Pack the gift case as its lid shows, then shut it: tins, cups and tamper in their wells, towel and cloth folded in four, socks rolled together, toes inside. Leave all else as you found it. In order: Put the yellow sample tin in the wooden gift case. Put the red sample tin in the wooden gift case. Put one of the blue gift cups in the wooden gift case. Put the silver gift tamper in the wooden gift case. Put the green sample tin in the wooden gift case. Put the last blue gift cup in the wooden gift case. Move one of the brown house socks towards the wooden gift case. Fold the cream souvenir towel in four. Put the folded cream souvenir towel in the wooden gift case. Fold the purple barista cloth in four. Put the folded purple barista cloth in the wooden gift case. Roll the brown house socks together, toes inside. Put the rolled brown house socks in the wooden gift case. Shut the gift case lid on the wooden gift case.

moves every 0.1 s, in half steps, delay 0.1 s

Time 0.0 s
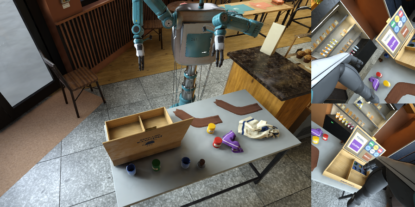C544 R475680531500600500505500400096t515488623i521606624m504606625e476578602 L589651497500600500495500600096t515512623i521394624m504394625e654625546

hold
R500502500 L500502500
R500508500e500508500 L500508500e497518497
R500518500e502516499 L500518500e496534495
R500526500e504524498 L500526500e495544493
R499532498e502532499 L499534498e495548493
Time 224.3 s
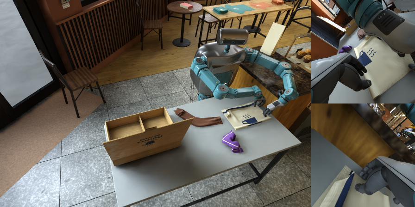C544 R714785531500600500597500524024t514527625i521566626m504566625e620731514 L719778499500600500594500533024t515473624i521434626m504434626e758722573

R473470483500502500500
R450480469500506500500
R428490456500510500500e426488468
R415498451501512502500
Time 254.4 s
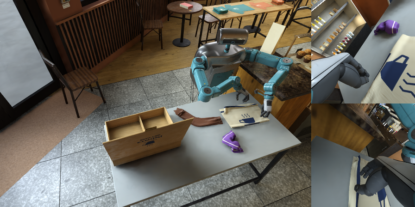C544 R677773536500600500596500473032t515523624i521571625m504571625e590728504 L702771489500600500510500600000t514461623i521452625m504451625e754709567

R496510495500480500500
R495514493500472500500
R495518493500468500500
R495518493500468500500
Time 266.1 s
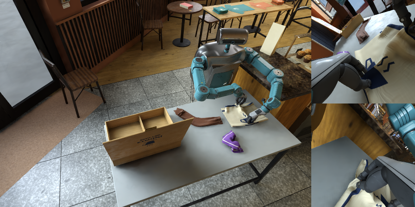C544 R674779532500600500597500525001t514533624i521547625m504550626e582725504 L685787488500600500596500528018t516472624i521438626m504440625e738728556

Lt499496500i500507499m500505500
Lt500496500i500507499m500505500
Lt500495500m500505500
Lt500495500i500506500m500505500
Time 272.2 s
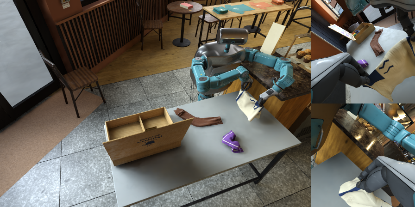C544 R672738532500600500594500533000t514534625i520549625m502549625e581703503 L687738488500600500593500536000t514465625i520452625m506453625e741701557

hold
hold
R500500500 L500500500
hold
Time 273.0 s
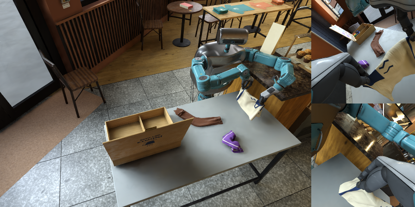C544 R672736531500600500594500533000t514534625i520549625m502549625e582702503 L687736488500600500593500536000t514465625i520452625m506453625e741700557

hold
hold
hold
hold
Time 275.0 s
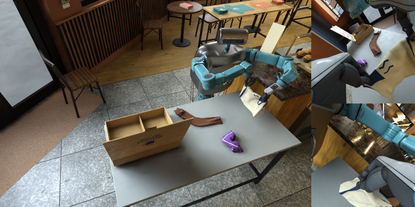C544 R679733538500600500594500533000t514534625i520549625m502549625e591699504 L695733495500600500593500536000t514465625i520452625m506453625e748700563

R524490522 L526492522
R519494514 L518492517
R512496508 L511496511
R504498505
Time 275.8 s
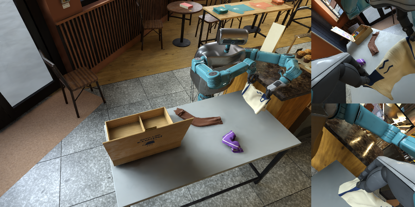C544 R685731543500600500594500533000t514534625i520549625m502549625e598695506 L701731500500600500593500536000t514465625i520452625m506453625e753699568

hold
hold
hold
B500496500
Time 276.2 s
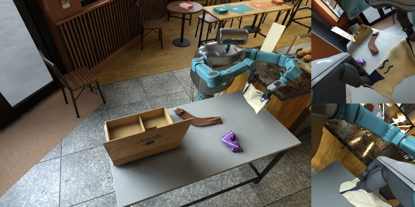C544 R685731543500600500594500533000t514534625i520549625m502549625e598695506 L701731500500600500593500536000t514465625i520452625m506453625e753699568

B500490500
B499483500
B499476500
B498470500
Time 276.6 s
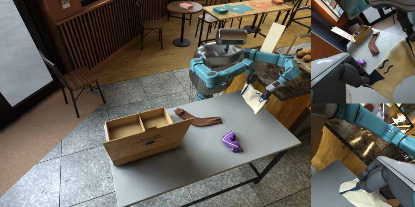C544 R683731542500600500594500533000t514534625i520549625m502549625e594695505 L698731499500600500593500536000t514465625i520452625m506453625e749699567

B498464500
B498458501
B498452501
B498447500
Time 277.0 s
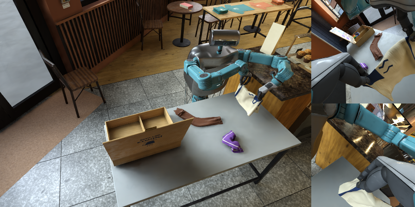C544 R667731538500600500594500533000t514534625i520549625m502549625e579695500 L682731494500600500593500536000t514465625i520452625m506453625e734699563

B497443500
B497439500
B497436501
B497434501
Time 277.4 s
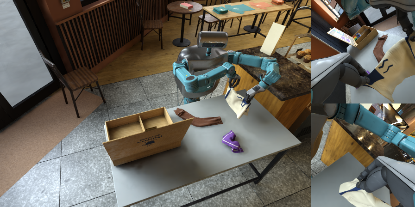C544 R646731531500600500594500533000t514534625i520549625m502549625e555695493 L661731488500600500593500536000t514465625i520452625m506453625e710699555

B497432500
B497430500
B497430501
B497430501
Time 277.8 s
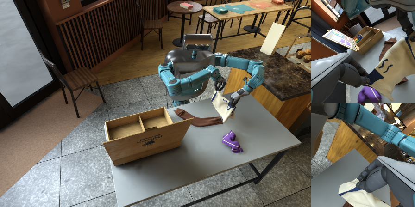C544 R613731521500600500594500534000t514534625i520549625m502549625e526695484 L629731478500600500593500537000t514465625i520452625m506453625e681699547

B497430500
B497432500
B497434500
B497437501
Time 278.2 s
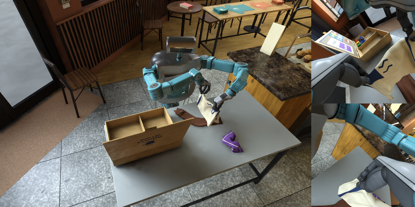C544 R583731512500600500594499534000t514534625i520549625m502549625e496695475 L599731469500600500593500537000t514465625i520452625m506453625e651699538

B497441501
B497445500
B497449500
B498454500
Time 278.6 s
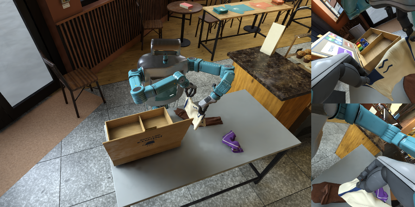C544 R558731505500600500594499534000t514534625i520549625m502549625e471695467 L573731462500600500593500537000t514465625i520452625m506453625e626699530

B498459500
B498465500
B499472501
B499479501
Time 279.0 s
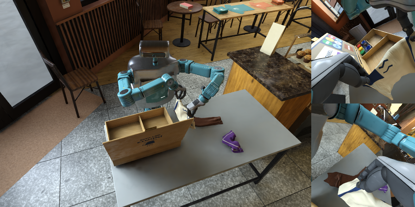C544 R540731499500600500594499534000t514534625i520549625m502549625e453695462 L555731456500600500593500537000t514465625i520452625m506453625e608699525

L504500500 B499485500
B500492500
hold
hold
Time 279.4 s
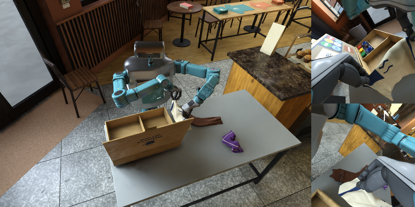C544 R533731497501600500594499534000t514534625i520549625m502549625e446695459 L549730454501600500593500537000t514465625i520452625m506453625e601699523

hold
hold
hold
hold
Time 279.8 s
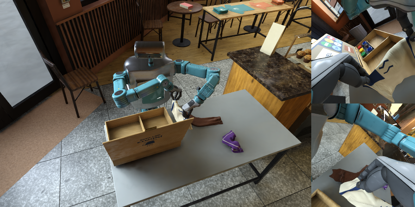C544 R534731497500600500594500534000t514534625i520549625m502549625e446695459 L549730454500600500593500537000t514465625i520452625m506453625e601699523

hold
hold
hold
hold
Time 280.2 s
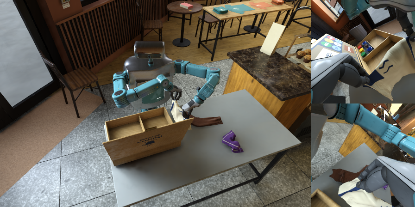C544 R534731497500600500594500534000t514534625i520549625m502549625e446695459 L549730454500600500593500537000t514465625i520452625m506453625e601699523

hold
hold
hold
hold
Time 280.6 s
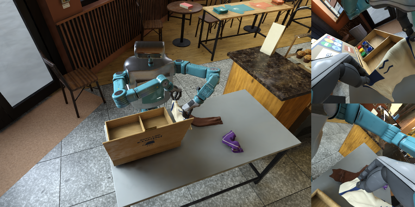C544 R534731497500600500594500534000t514534625i520549625m502549625e446695459 L549730454500600500593500537000t514465625i520452625m506453625e601699523

hold
hold
hold
hold
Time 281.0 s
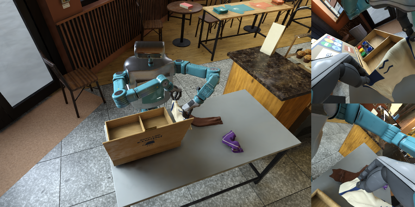C544 R534731497500600500594500534000t514534625i520549625m502549625e446695459 L549730454500600500593500537000t514465625i520452625m506453625e601699523

R488504496 L488504496
R475510493 L473510492
R456516488 L453518485
R441522483 L439524482
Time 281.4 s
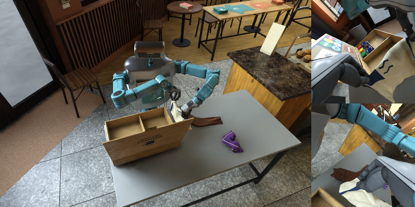C544 R531732497500600500594500534000t514534625i520549625m502549625e444696459 L547731453500600500593500537000t514465625i520452625m506453625e600699522

R436530481 L433532480
R438538480 L435538479e468508470
R442544481 L440544479e469510472
R445548482 L445548482e470516474
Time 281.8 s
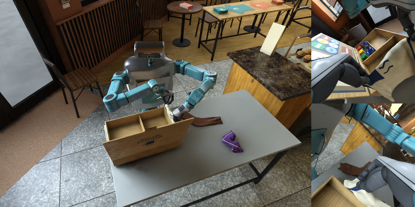C544 R518738493501600500594499534000t514534625i520549625m502549625e430702457 L533738449501600500593499537000t514465625i520452625m506453625e593701515

R449552482 L449552482
R455552484 L455552484
R458554487 L460554486
R462554487e453526511 L462552487
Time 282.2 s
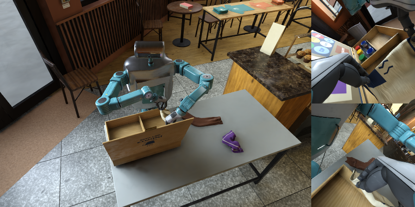C544 R507749489501600500594499534000t514534625i520549625m502549625e417710458 L522749446501600500593499537000t514465625i520452625m506453625e587705509

R464552487e455522512 L462552487
R467550488 L465552488
R468550490 L469550489
R470548491 L472546490
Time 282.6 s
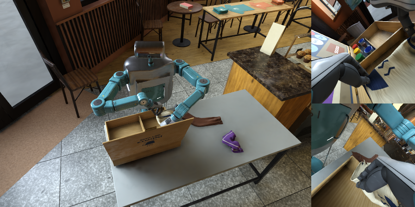C544 R499760486501600500594499534000t514534625i520548625m502549625e407715460 L514760443501600500593500537000t514465625i520452625m506453625e581711505

R472546490 L472546490e473518487
R472544490 L472544490
R472538490 L472538490
R472532490 L472532490
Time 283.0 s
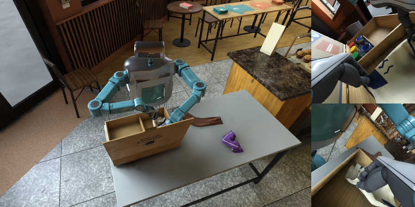C544 R493770484501600500594499534000t514534625i520548625m502549625e400721464 L508770441500600500593500537000t514465625i520452625m506453625e575716503

R472528490 L472528490
R472524490 L473524492
R475520491 L475520493
R477514492 L477514492
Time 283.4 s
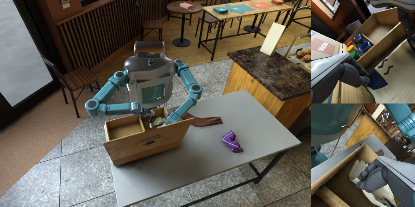C544 R488776482501600500594499534000t514534625i520548625m502549625e394723467 L503776439500600500593500537000t514465625i520452625m506453625e569720501

R482510494 L482510494
R488506496 L488506496
hold
hold
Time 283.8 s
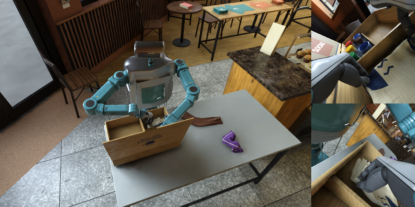C544 R483779481501600500594499534000t514534625i520548625m502549625e390724470 L498779437500600500593500537000t514465625i520452625m506453625e565722500

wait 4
R502500499
hold
hold
hold
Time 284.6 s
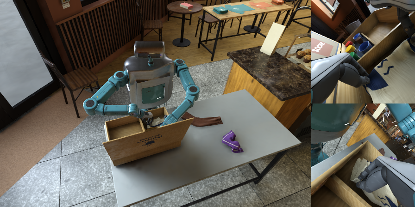C544 R483779481500600500594500534000t514534625i520548625m502549625e390724470 L498779437500600500593500537000t514465625i520452625m506453625e565722500

R498500501499500503500 L497500499498500505500
R497500499498500505500 L497500499497500508500
R495502498497500508500 L499500498495500515500
R492504497496500510500 L497500499491500521500
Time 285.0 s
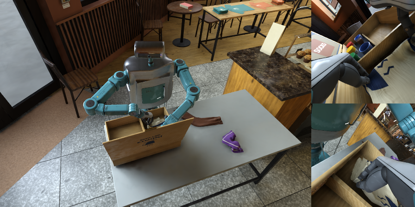C544 R483779481499600500594502534000t514534625i520548625m502549625e391723469 L497779437497600498593503537000t514465625i520452625m506453625e566723500

R492504497495500513500 L496500500490500523500
R493504499495500513500 L497500499492500523500
R495504498497500510500 L497500499492500518500e517522510
R496502500499500507500 L497500499495500513500
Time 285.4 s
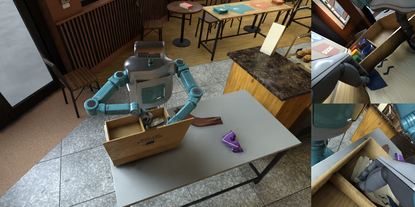C544 R481780480489599496593512534000t514533625i520548625m502549625e393723468 L496779437480598492591522536000t514465625i520452625m506453625e571729503

hold
R500500500
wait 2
Rm503492496 Lt503472489
Rt503520493i499490495m502496497 Lt503479492i500509496m499504497
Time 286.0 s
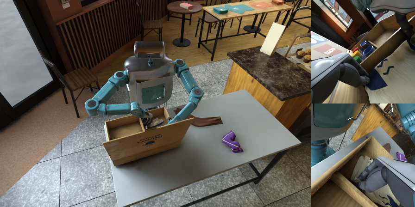C544 R480780480487599495593514534000t514533625i520548625m502549625e394722467 L496779436476597490590526536000t514465625i520452625m506453625e572731504

Rt502508497i501503499m501505499 Lt501492497i501497499m499494499
Rt501500499i501512500m500511499 Lt501502499i501488501m499487500
Rt501498500i502512500m501511500 Lt500504500i501486501m499486501
Rt501496501i501511500m501509500 Lt500506500i500489500
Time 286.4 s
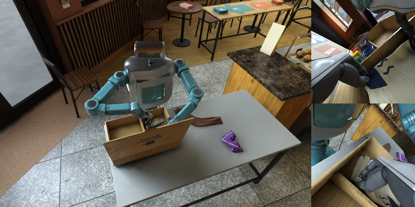C544 R480780480487599495593514534004t515536624i521554625m504555625e394722467 L496779436476597490590526536000t515462624i521447625m505447624e572731504

Ri500504501m500503501 Li500496499m500497500
Rt500499500 Lt500501500i500501500
Ri500498500m500499500
hold
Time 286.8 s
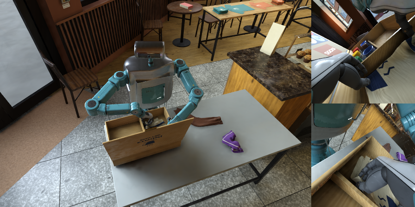C544 R480780480487599495593514534015t515532624i521563626m504563626e394722467 L496779436476597490590526536015t515468624i521438625m504438625e572731504

Ri500499500
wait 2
R500496500t500497500i500503500m500503500 L500498500t500503500i500497500m500497500
R500490500 L500492500
R500482500 L501484502
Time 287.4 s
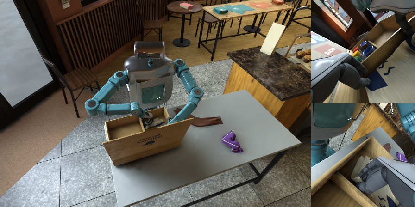C544 R480780480487599495593514534015t515532624i521562626m504562625e394722467 L496779436476597490590526536015t515468624i521438626m504438625e572731504

R500476500e499482498 L501478502
R500470500 L502474499
R500468500 L503470501
R503462501 L504464505
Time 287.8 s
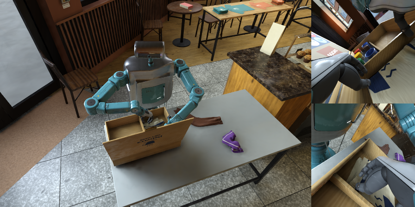C544 R480776480487599495593514534020t515529624i521564626m504565625e394719467 L496775437476597490590526536020t515471624i521436626m504435625e573728504

R502454499501500497500 L509454507501498497500
R502444499502502495500 L516444513503496492500
R501436497503502492500 L520434518504496490500e523438503
R498434496503504492500 L526430522505496491500e527434508
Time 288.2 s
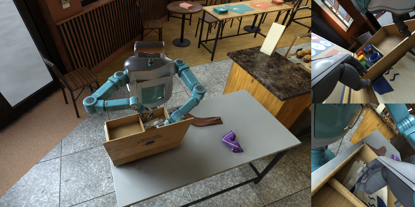C544 R481765480489599496594512533020t515529624i521564626m504565625e393715467 L498765438479597491590523537020t515471624i521436626m504435625e577722504

R495434493503508492500 L532428526505494491500
R490434491501512493500 L544430534505492491500
R482436488501514493500 L551430540505492491500
R480440489501516493500 L554434543505492491500
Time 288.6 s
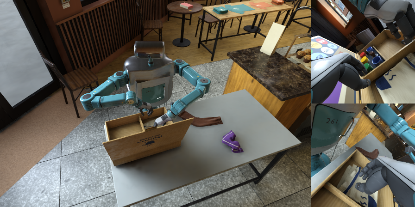C544 R480751478495600498596506528020t515529624i521564626m504565625e389711469 L505749444486599493589516542020t515471624i521436626m504435625e584708507

R481446486501518493500 L551442540505492491500
R487460490502514495500e477484518 L538458530504494494500
R491474493501508497500 L523472519503496497500
L510486509
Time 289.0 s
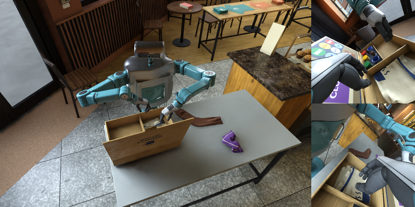C544 R476739476500600500599500517020t515529624i521564626m504565625e383707474 L516737452491600495587510548020t515471624i521436626m504435625e592700514

hold
R500500500
hold
B500501500
B500504500
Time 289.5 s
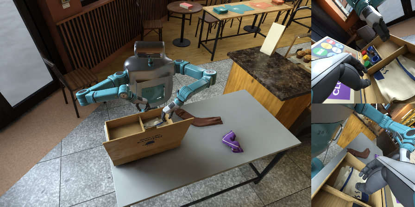C544 R475738476500600500599500516020t515529624i521564626m504565625e383706475 L517735453492600496587509548020t515471624i521436626m504435625e593699515

B501511500
B501520500
B501528499
B502535499
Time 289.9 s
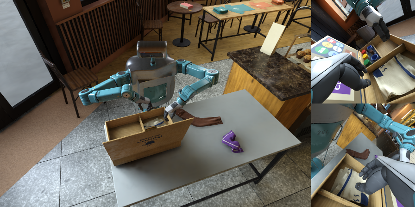C544 R481738477500600500599500516020t515529624i521564626m504565625e387706476 L523736455492600496587509548020t515471624i521436626m504435625e598699517

B502542500
B502548500
B503554499
B504558499
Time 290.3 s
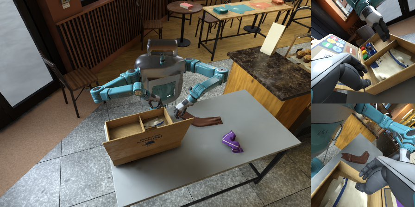C544 R500738483500600500599500516020t515529624i521564626m504565625e404706481 L542736461492600496587509548020t515471624i521436626m504435625e615699522

B503562499
B503565499
B504568499
B504569499
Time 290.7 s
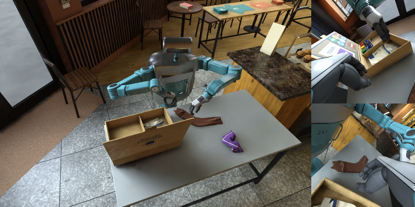C544 R527738491500600500599500515020t515529624i521564626m504565625e431706490 L568735469492600496587509548020t515471624i521436626m504435625e641699529

B503569499
B503568499
B504566499
B504563499
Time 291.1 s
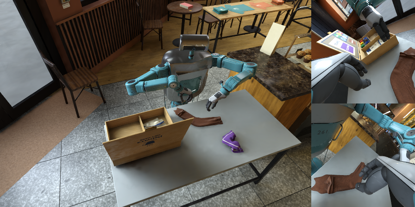C544 R556738500500600500599500515020t515529624i521564626m504565625e460706499 L598735477492600496588509548020t515471624i521436626m504435625e671699538

B503560499
B503556499
B502551499
B502545500
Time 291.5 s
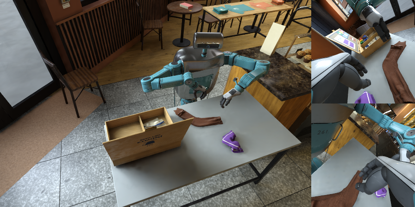C544 R581738507500600500599500515020t515529624i521564626m504565625e486706506 L623735485492600496588509547020t515471624i521436626m504435625e696699545

B502538500
B502531500
B501524499
B501516499
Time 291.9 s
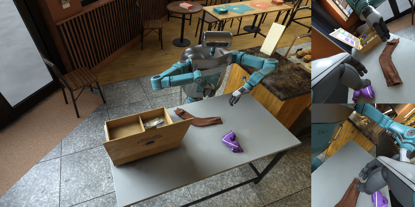C544 R595738511500600500599500515020t515529624i521564626m504565625e503706511 L637736489492600496588509547020t515471624i521436626m504435625e713699550

B501508500
hold
hold
hold
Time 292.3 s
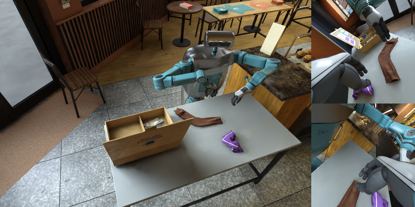C544 R599738512500600500599500514020t515529624i521564626m504565625e507706513 L641736489492600496588509547020t515471624i521436626m504435625e718699551

hold
R501500497t500499500i500501500 L503500501
R502504488499502498500t500494500i500506500m500506500 L510502503500496500500t500505500i500495500m500495500
R505512474500506496500t500490500i500510500m500510500 L520504507499492503500
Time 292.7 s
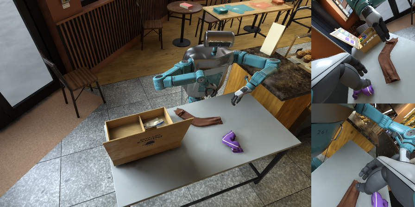C544 R599738512500600500599500514021t515529624i521565626m504565625e507706513 L641736490492600496588509547020t515471624i521436626m504435625e718699551

R510522451500512489500 L539506512497488503500
R513528427500516485500 L559510517495482504500
R516534413499520483500 L567512520494478507500
R517536409499522483500 L572514522494476507500e555510566
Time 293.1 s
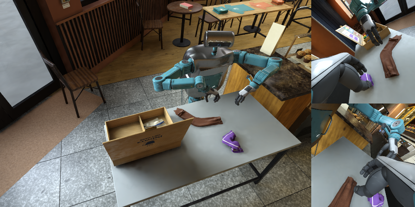C544 R602742502507600500600493507039t515520624i521574626m504574625e506710513 L649737492490599493583512555030t515475624i521431626m504431625e725700557

R517538409499522481500 L574514522496474506500e550506568
R519538410499520481500 L572512522496476506500e543506569
R519540414499520483500 L569514521496476506500
R519542421498520484500 L566516518494476507500
